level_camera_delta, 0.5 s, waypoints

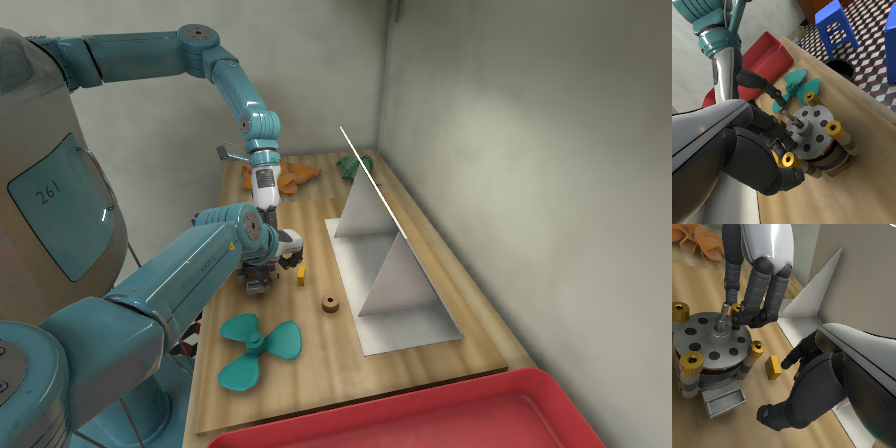R -107 455 456, -15 98 13, 69 1 73, 36, tips 15 11 124, 15 82 125, 6 44 74. L -145 435 561, 0 100 0, -28 0 96, 23, tips 15 -28 124, 24 -66 125, 7 -66 125. Base. Camera 547, 0 60 80, 100 -1 0

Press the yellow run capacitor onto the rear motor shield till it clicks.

R532503540501433500498t500500500i500500500m500500500 L500500500500500500501t500500500i500500500m500499500
